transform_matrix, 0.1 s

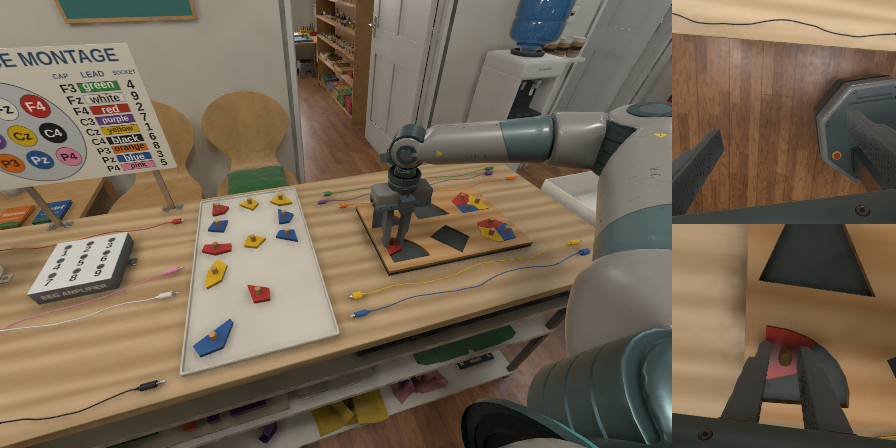R 525 -428 36, 0 0 -100, -31 -95 0, 28. L 390 410 228, 0 0 -100, 0 -100 0, 128. Base. Head -29 41. Camera 128 -41 556, 66 -37 -66, -48 -88 0
right matrix: 0.951 -0.310 -0.002 0.525 -0.310 -0.951 -0.002 -0.428 -0.001 0.002 -1.000 0.036; gripper: 0.028
left matrix: 1.000 0.001 -0.002 0.390 0.001 -1.000 0.000 0.410 -0.002 0.000 -1.000 0.228; gripper: 0.128
base: 0.000 0.000 0.000
head: -0.504 0.715

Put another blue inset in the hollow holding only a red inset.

right matrix: 0.950 -0.311 0.000 0.525 -0.311 -0.950 0.000 -0.427 0.000 0.000 -1.000 0.045
left matrix: 1.000 0.001 -0.001 0.390 0.001 -1.000 -0.001 0.410 -0.001 0.001 -1.000 0.228
